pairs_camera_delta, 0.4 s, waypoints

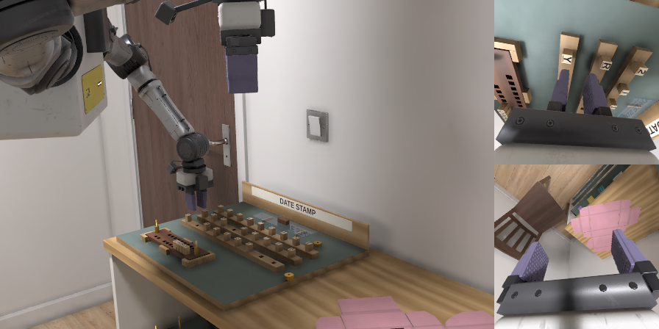R -8 -119 874, 4 96 26, -5 -26 96, 94. L -148 117 1839, 4 97 26, 80 -18 57, 24. Base. Camera 1513, -4 -96 -26

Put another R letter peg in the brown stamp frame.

R: position x=+0 y=+0 z=+0 | L: position x=+14 y=+11 z=+56 rotation rx=+0.1 ry=+0.5 rz=-0.2 | base forward=+0 left=+0 turn_left=+0.0
